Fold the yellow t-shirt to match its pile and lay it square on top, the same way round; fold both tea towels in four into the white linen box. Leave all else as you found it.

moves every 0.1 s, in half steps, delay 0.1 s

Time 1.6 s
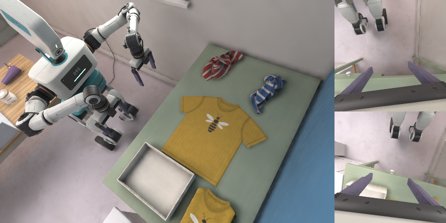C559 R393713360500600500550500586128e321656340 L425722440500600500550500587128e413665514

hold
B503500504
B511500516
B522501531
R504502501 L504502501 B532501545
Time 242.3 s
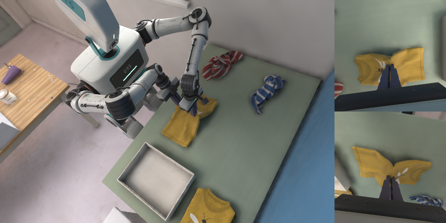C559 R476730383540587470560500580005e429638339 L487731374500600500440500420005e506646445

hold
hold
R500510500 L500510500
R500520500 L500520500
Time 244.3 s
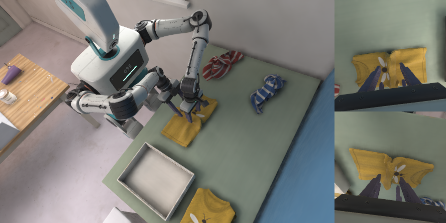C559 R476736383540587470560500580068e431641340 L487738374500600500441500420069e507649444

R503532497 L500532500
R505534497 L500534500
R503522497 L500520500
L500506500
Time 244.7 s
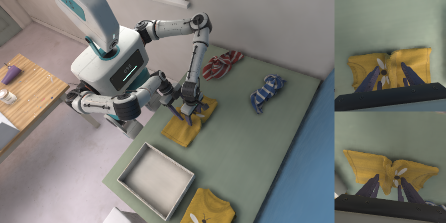C559 R477743382540587470560500580080e432645341 L487744374500600500441500420080e507652443

hold
hold
R502510500500500500493 L500510500500500500493
R501520498500500500486 L500520500500500500486
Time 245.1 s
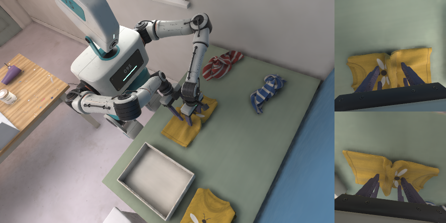C559 R477744382540587470560500580080e432646341 L487745374500600500440500420080e507653443

R501524498 L500522500
R502522500 L500520500
R502514500 L500514500
hold
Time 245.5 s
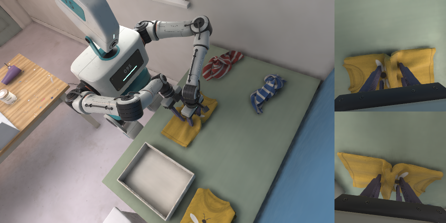C559 R477748382540587470560500580066e434648341 L487749374500600500441500420066e507655442

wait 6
R500500500500500500493 L500500500500500500492
hold
hold
hold
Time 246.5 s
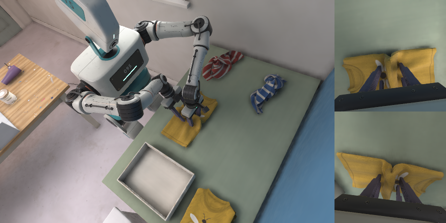C559 R477748382540587470560500580059e433648341 L487749374500600500440500420066e507655442

hold
hold
R500500500500500500492 L500500500500500500493
hold
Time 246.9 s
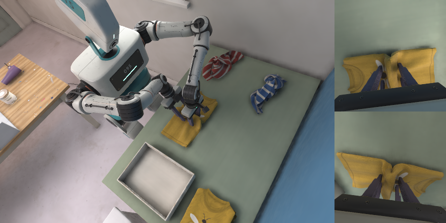C559 R477748382540587470560500580051e433648341 L487749374500600500440500420051e507655442

R500500500500500500493 L500500500500500500493
hold
R500500500500500500492 L500500500500500500492
hold
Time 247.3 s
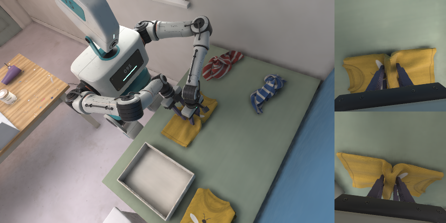C559 R477748382540587470560500580036e433648341 L487749374500600500440500420036e507655442

R500500500500500500493 L500500500500500500493
hold
R500500500500500500492 L500500500500500500493
hold
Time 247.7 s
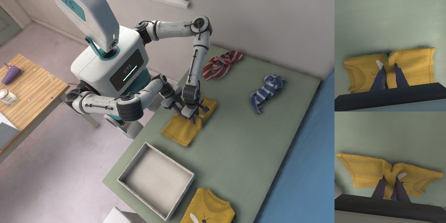C559 R477748382540587470560500580021e433648341 L487749374500600500440500420022e507655442

R500500500500500500493 L500500500500500500492
hold
R500500500500500500494 L500500500500500500494
hold
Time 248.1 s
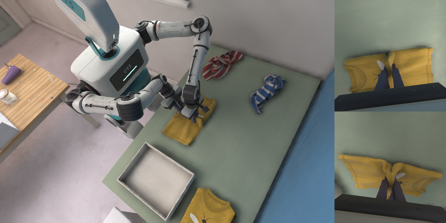C559 R477748382540587470560500580009e433648341 L487749374500600500440500420009e507655442

R500500500500500500495
R500500500500500500495
hold
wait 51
R500490500 L500490500
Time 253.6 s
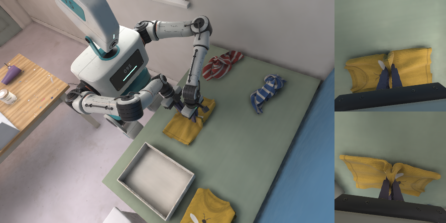C559 R477748382540586470560500580007e433648341 L487749374500600500440500420009e507655442

R500478500 L500478500
R500464500 L500464500
R502454500 L502454500e498472507
R502450500 L502450500e496468507
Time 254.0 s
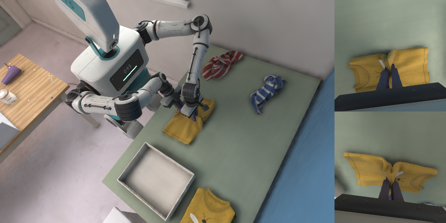C559 R477742382540587470560500580007e432644340 L487743374500600500440500420009e507651443

R500450500 L502450500
R502450501 L504450499
R504450501 L506450501
R504450501 L506450501
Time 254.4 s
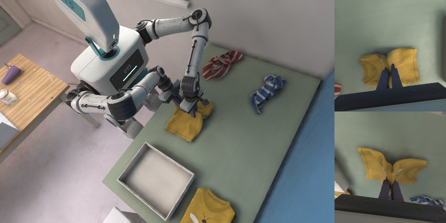C559 R478731382540586470560500580007e428638338 L488732374500600500440500420009e506646445

R507450502 L506450501
R509448502 L509448502e494472510
R511448503 L511448503
R514450505 L515450504
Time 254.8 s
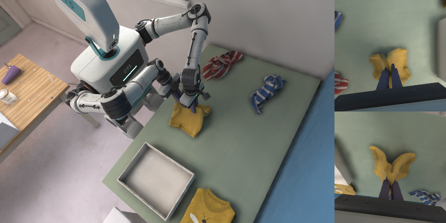C559 R479719382540587470560500580007e426632338 L490720375500600500440500420009e505640448

R517452504 L517452504
R520458505 L518458506
R520464505 L520464505
R524468506503500497500 L526468506503500497500
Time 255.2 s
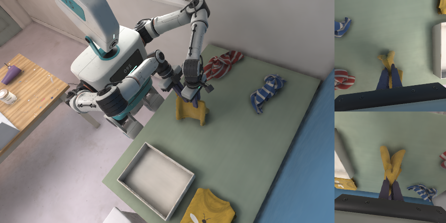C559 R483709383540587470560500580007e425629339 L494710376500600500440500420009e505638450

R531472509505500495500 L531472509505500497500e494484501
R537474510505498495500 L535474510505500497500e495484503
R542476512505498495500 L542476512505500495500
R549480515507500494500 L549480515505500495500
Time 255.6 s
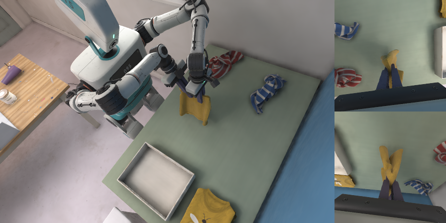C559 R491703386543586473559495580007e425629340 L501704378502600503440504420009e504635451

R551482514507500496500 L551484514505500497500
R542488512505500497500 L544488512503500497500
R531492511503500495500 L531492509503500497500
R518496506 L517496504
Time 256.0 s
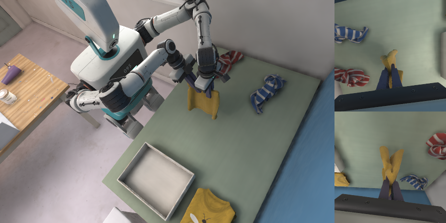C559 R500700389545586477559490580007e428631344 L511700381505600506441508420009e504635452

hold
hold
hold
hold
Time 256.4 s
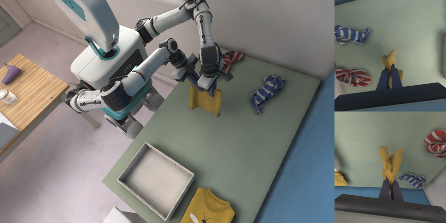C559 R502699389546586477559490580007e428631344 L512700381505600507441509420009e504635451

L500500500
hold
hold
hold
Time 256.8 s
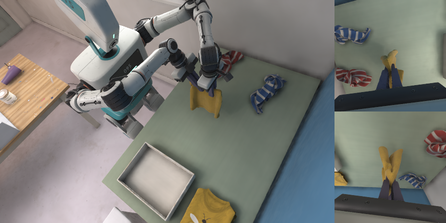C559 R502699389546586477559490580007e428631344 L512700381505600507441509420009e504635452

hold
hold
hold
hold
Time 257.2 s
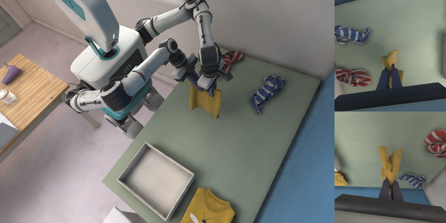C559 R502699389546586477559490580007e428631344 L512700381505600507441509420009e504635452

hold
hold
hold
hold
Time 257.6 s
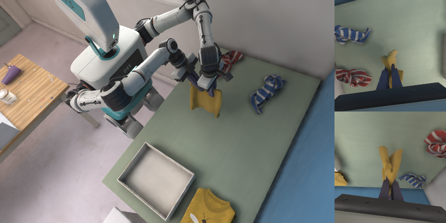C559 R502699389546586477559490580007e428631344 L512700381505600507441509420009e504635452

hold
hold
hold
hold
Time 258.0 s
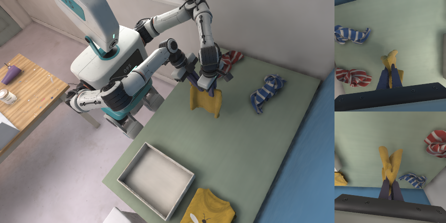C559 R502699389546586477559490580007e428631344 L512700381505600507441509420009e504635452

hold
hold
hold
hold
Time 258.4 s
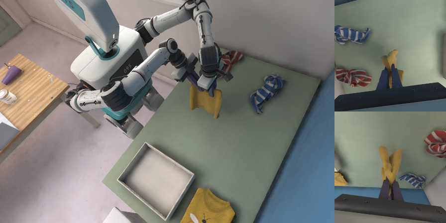C559 R502699389546586477559490580007e428631344 L512700381505600507441509420009e504635452

hold
hold
hold
hold
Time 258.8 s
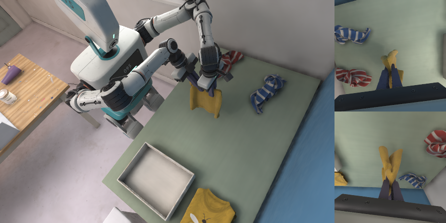C559 R502699389546586477559490580007e428631344 L512700381505600507441509420009e504635452

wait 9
R514498509504500499500 L514500509501500498500
R533500517505500497500 L533500517503500497500
R547502524505498495500 L549502523507500494500e499498502
R556502526507498494500 L556502526509500494500e498496499
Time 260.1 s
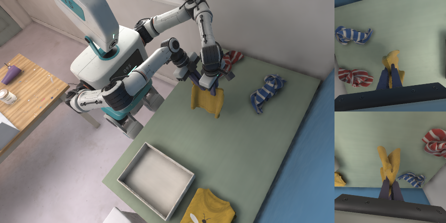C559 R507699391547586479559487580007e430633347 L517700384507599509441511420009e505635452

R552500520511500493500 L550500521510500491500
R545502514510500491500 L545502514510500491500
R534504506508500492500 L534504506510500491500
R529504501508500492500 L529504499508500492500
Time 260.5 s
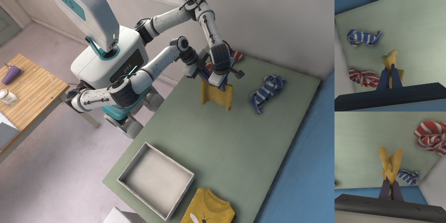C559 R517700395551585485558479578007e433637350 L528701388512598516442520421009e504636450

R519508493508500492500 L519508491507500494500
R508514484509500494500 L508516484507500494500
R500522473507498494500 L500524473505500495500
R492528465507498494500 L492528465503500495500
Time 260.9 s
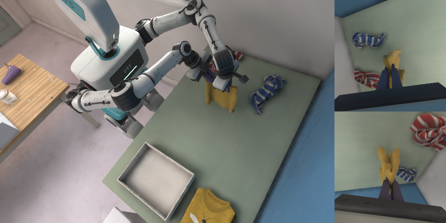C559 R521702393555583490557472577007e432640344 L531704385516596522443527423009e503638443

R485530463507500496500 L487532462503500497500
R481530463507500496500 L483530463503502497500
R480528468507500496500 L480526468e488510466
R478522470505500497500e478502462 L478522470498500500500e489506472
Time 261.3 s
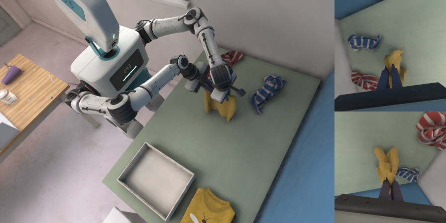C559 R518709385558581494556466576007e428642333 L528710377518595524443530424009e500641434

R476520471503500497500 L476520471
R476520471503500497500 L476520471496500501500
R476520469506500499500 L476518467496500501500
R476518469506500499500 L476518467
